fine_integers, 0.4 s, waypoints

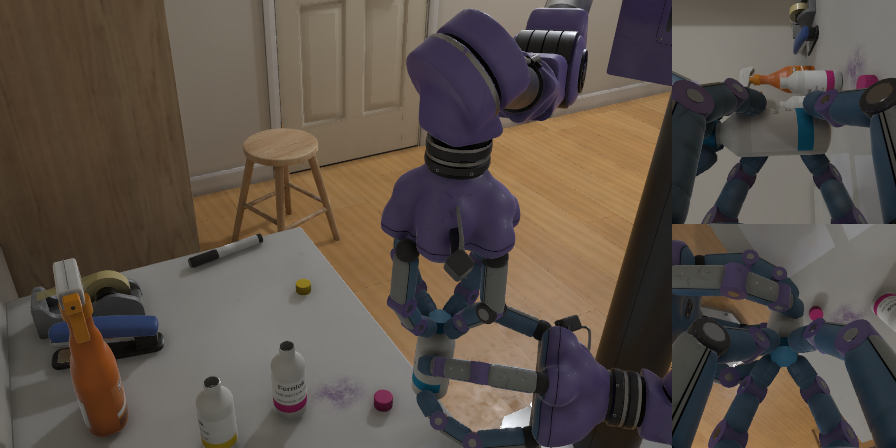R 766 -127 177, 0 0 -100, -25 -97 0, 18, tips 0 -19 177, 19 0 177, 0 19 177, -18 -1 177. L 766 -126 104, 34 -94 -3, -67 -22 -70, 54, tips 0 37 178, 36 1 178, -2 -37 178, -38 -1 178. Camera 1252 100 623, -68 -51 -53, -60 80 -1
76623,-12742,17746,31136,-3957,39,1800,0,-1898,17708,1904,-34,17706,-37,1862,17714,-1844,-69,17695,76595,-12572,10421,11124,-17359,19503,5390,0,3652,17769,3581,137,17751,-190,-3698,17775,-3819,-139,17752

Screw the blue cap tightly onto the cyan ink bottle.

76622,-12722,17754,31130,-3976,45,2409,0,-2276,17735,2246,-76,17742,-45,2216,17739,-2059,-72,17709,76597,-12594,10411,11128,-17376,19509,3892,-200,1587,16788,1168,-1525,16537,1470,-954,16346,-1117,1580,16439
